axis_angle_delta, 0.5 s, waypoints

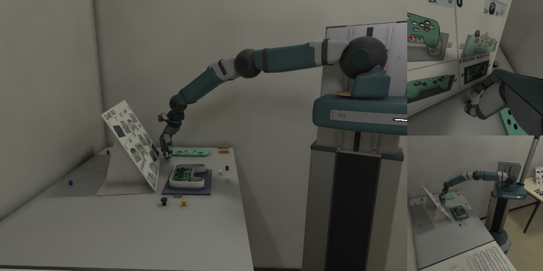R 33 -710 807, 25 26 -93, -38 -86 -34, 11, tips 15 28 124, 15 65 125, 6 44 74. Base. Camera 969 50 1178, -83 -51 -23, -52 85 -1

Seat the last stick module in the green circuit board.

position: 0.0 -0.1 -0.8; rotation: -0.96 0.21 -0.19 0.2; gripper: 0.4; thumb: 0.0 0.5 0.0; index: 0.0 -0.5 0.0; middle: 0.0 0.0 0.0
base: 0.0 0.0 0.0
